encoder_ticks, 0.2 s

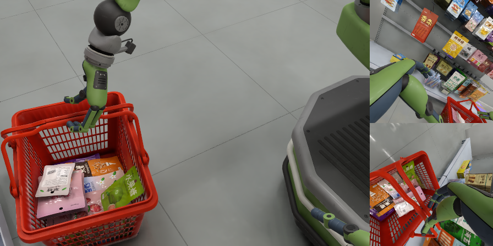R joints 36 57 16 87 -44 5 -93, 736 -461 370, 53 -46 -71, 19 88 -43, 50, tips 15 8 146, 23 73 144, 6 73 144. L joints 18 54 1 133 -37 -71 46, 572 111 495, 37 -84 -40, -93 -36 -10, 118, tips 15 27 141, 23 -110 144, 6 -110 144. Torso joints 121. Camera 867 278 1040, -36 -60 -71, -86 51 0
2461,2698,2232,3042,1552,2105,991,50,15,8,146,23,73,144,6,73,144,2250,2660,2063,3558,1629,1237,2576,118,15,27,141,23,-110,144,6,-110,144,121

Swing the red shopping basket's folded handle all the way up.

2430,2672,2201,3076,1562,2085,1012,58,15,2,145,23,79,144,6,80,144,2250,2660,2063,3558,1629,1237,2576,118,15,27,141,23,-110,144,6,-110,144,121
